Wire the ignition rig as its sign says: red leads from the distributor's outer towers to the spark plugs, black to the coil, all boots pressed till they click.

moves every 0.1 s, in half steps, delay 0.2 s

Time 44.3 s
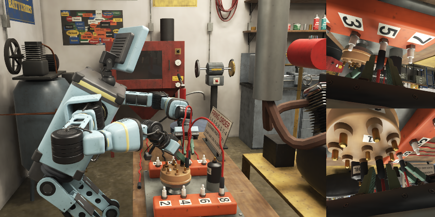C514 R521626535558571541442500581025e426587468 L528633563507570428600500509025e495592674

R495494497 L501496508
R489486491 L499490515503500501500
R480478486 L496480527
R473472484498498501500 L492474539504500499500
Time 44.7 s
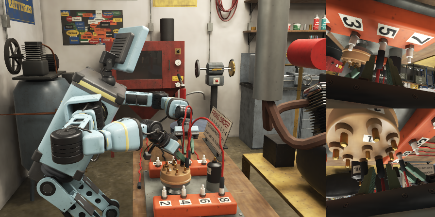C514 R519625534558571541442501581025e424587468 L528632565507570429600500509025e495592675

R472468486492494503500 L490478558508500499500
R473470490487490504500 L484486573513500502500e496468558
R475478496480488509500 L481500587522500503500e494464557
R477484501472486511500 L477510594528502503500e491464554
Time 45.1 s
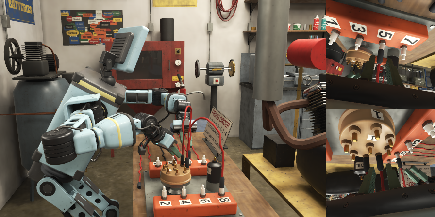C514 R514618531555574539439504579025e419587468 L526627577507574433600500510025e494586686

R480488504468484513500 L475518601533502504500e488466553
R481490506469482515500 L474524606534500506500e487468549
R481490506469482515500 L474524606534500506500e484468547
R481490506467484513500 L474522606535500503500
